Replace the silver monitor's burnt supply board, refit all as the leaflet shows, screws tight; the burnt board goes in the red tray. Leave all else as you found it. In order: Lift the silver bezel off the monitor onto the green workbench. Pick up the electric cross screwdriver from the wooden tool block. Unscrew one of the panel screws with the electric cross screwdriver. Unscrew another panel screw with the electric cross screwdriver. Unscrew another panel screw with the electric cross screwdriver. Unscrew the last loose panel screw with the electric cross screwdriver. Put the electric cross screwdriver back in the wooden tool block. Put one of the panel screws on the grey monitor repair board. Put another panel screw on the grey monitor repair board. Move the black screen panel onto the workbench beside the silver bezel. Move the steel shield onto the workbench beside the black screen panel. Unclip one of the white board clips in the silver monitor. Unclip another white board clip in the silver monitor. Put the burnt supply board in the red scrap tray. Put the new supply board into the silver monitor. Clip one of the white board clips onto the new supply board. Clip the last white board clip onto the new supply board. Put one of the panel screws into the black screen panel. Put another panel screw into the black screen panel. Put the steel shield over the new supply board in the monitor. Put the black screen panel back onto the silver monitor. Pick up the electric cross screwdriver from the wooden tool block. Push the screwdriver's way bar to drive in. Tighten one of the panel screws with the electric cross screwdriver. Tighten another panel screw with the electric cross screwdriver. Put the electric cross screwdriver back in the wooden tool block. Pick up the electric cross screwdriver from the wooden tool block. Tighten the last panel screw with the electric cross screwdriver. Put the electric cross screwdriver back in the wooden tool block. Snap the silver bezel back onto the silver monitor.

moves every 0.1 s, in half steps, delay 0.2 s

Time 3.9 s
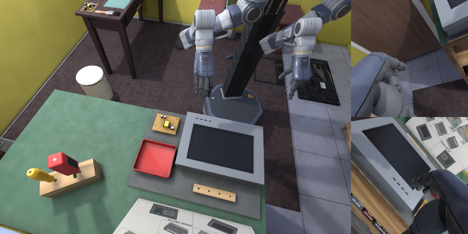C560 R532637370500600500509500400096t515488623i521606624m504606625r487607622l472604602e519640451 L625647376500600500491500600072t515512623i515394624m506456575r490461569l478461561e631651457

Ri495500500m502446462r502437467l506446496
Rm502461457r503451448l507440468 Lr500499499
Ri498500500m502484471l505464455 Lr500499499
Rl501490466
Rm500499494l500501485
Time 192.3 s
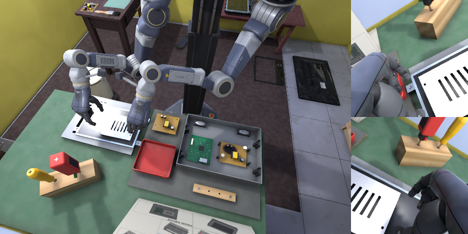C560 R418657340520598496478500402036t515511624i515582626m506543574r490540566l479539560e451655414 L459657331480598505522500598037t515489624i515417625m506457575r490460566l478461560e547637370

Lt500510501i500489501
Lt500517500i500482499
Lt500519498i500482497
hold
hold
hold
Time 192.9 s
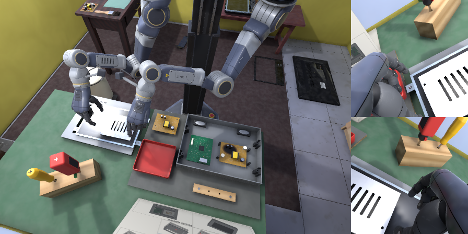C560 R418657340520598496478500402036t515511624i515582626m506543574r490540566l479539560e451655414 L459657331481598505522500598063t515506625i515399625m506457575r490460566l478461560e547637370

hold
Lt500501500
hold
Rt499496501i501505501m499500507
Rt499488501i504512501m499505525
Rt500482499i506519499m499530544
Rt501482498i506517498m497552540
Ri505510498m499550523
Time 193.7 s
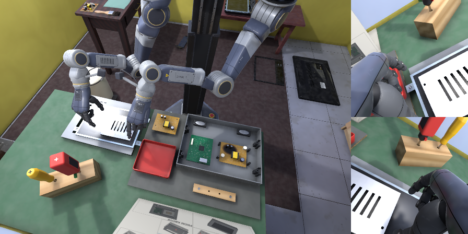C560 R418657340520598496478500402051t515503625i518592627m507545593r490540566l479539560e451655414 L459657331481598505522500598072t515512623i515394623m506457575r490460566l478461560e547637370

Rt500494499m503531504
Rm503516500
hold
hold
hold
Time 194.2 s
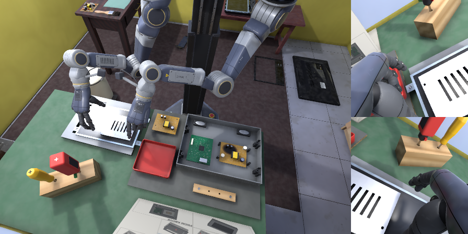C560 R418657340520598496478500402096t515488623i524605624m506604625r490540566l479539560e451655414 L459657331481598505522500598072t515512623i515394623m506457575r490460566l478461560e547637370

R533502499497496499500t500509502i500493501m500496500 L531504497499504498500t500494501i500510502e524512491
R569502497497492497500t500517502i500485501m500488500 L563506492499508498500t500486501i500518498e550528491
R594502496496490495500t500515501i500487501 L589508487499510496500t500485501i500516495
R606502494495490493500t500510500i500489500m500489500 L602508487497512497500i500514487
R611504494495488493500t500509500i500489500m500489500 L605510486497514497500i501512486
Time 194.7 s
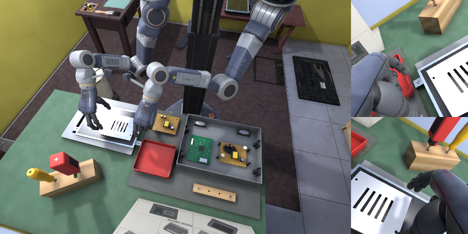C560 R427657339522597495482499402080t515500625i524593626m506598626r490540566l479539560e455657414 L468657330482598505526500597055t515504624i515410623m506457575r490460566l478461560e553640369

R609504495496488495500t500511500i500490500m500488500 L603510486498514494500t500500497i502511490
R609504495495488493500t500511500i500489500m500488500 L603510486498512494500t500494493i501509496
R609504495495488493500t500509500i500488500m500488500 L603510486498512494500t501489484i501506499
R609504495495488493500t500509500i500487500m500487500 L603508484498514494500t500490484i500506499
R608504493496490495500t500509500i500488500m500487500 L605508484498514494500t500491489i501505500
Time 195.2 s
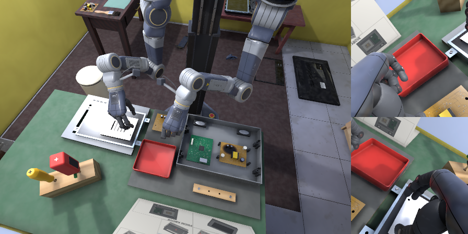C560 R458658337528596494493496400047t515516625i524577626m506580626r490540566l479539560e472661416 L497660326486599504537501593034t516491620i517428608m506457575r490460566l478461560e573652374

R608506493496490495500t500511499i500493499m500489499 L603510486498514494500t501491496
R611506494494488494500t500505499i500496499 L603510486498514494500t501490499i500501500
R611504494494488494500t500505500 L603510484498512494500t500496499i501505498m500500499r500500499l500500499
R609504495495488493500t500502500i500499500e526496520 L603510484498512494500t500502500i500501500m500499500r499500500
R606506494495488493500t501512497i499494499m500494498r500500498l500500498 L603510486498514494500t501498500m500499500r499500500
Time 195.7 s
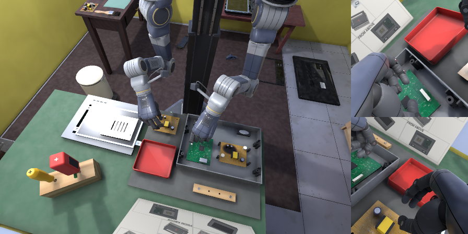C560 R488659335534594493503491400019t515529624i524563625m506563625r490540566l479539560e487661422 L525662321491600504549501587015t517475606i517434608m506457574r490460566l478461560e586658386

R606506494495490493500t500504499i500499500m500498500r500500499l500500499 L603510486496514495500m500500501r500500501
R609504495495488493500t501511497i499495499m500495499r500500498l500500498 L603510484496514495500t501496500l501500500
R609504495494488494500t499495502i501503501m500503502r500500501l500500501 L601510485498514494500t500495498i501506497m500500499r500500499l501500499
R606506494494490494500m500503501 L601510485498512494500t500499500i500499500m500500499r500500499l501500500
R602504493495490493500t499493502 L599510486498512494500i500498501
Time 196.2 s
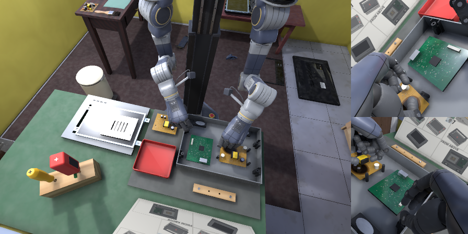C560 R518660333540591494514487402004t516539622i523558624m506558624r490540565l478539558e490660427 L554664317496600501560502580012t518472606i518435608m506456575r490460566l479461559e591660394

R585504495496490495500i500501500 L583508489498512494500r500500501l500500501
R565504498496492495500e433498437 L561506493499508496500
R534502500 L531504497
hold
R499500503 L499500503
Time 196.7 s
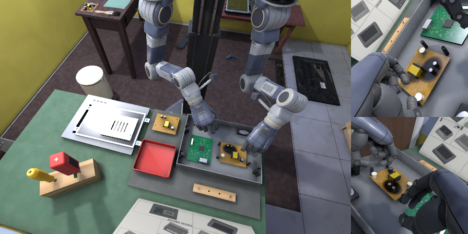C560 R542661332544589494522483404015t515532625i524562625m506562625r490540566l478539560e474661415 L576666313499600500567500574011t518472606i518434608m506456574r490460566l479461560e594659393

L499500503
hold
hold
hold
R496504501
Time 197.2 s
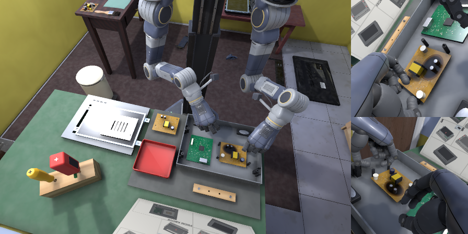C560 R542660332545589494521482404015t515532625i524562625m506562625r490540566l478539560e473661414 L577666313500600500567500574011t518472606i518434608m506456574r490460567l479461560e594659393

L498502501
R497504503
hold
hold
R499528503 L501516502499502498500
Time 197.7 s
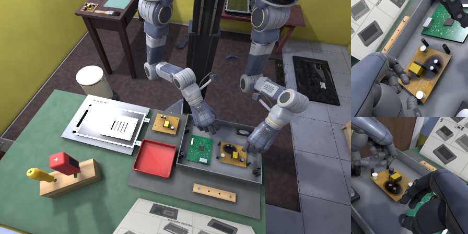C560 R542661332545589494521482404015t515532625i524562625m506562625r490540566l478539560e474661415 L576666313500600500567500574011t518472606i518434608m506456574r490460567l479461560e594659393

R498554501 L501530502
R500560500 L501536504
R501554502 L501536504
R499544503 L501532502
R497532503 L498524501
